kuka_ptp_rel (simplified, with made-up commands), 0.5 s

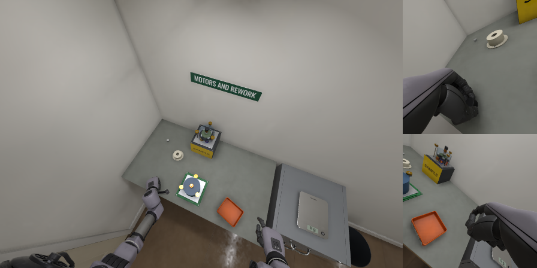R joints -44 -8 134 -2 -53 -7, 231 -250 246, 0 0 -100, 100 0 0, 0, tips 32 78 94, 26 110 121, 5 41 64, -11 37 59, -27 36 54. L joints -16 4 63 -50 -27 83, 304 349 15, 0 0 -100, -77 -64 0, 15, tips 15 -31 124, 22 -60 125, 5 -61 125, -12 -43 55, -28 -40 51. Torso joints 702. Base. Camera 223 21 1019, 47 15 -87, 31 -95 0

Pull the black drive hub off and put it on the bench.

L: GRIP(17.4)
L: SET_thumb({thumb_x -2.0, thumb_y 20.4, thumb_z 6.2})
L: SET_index({index_x 1.0, index_y -11.6, index_z 3.7})
L: SET_middle({middle_x 0.0, middle_y -11.1, middle_z 5.0})
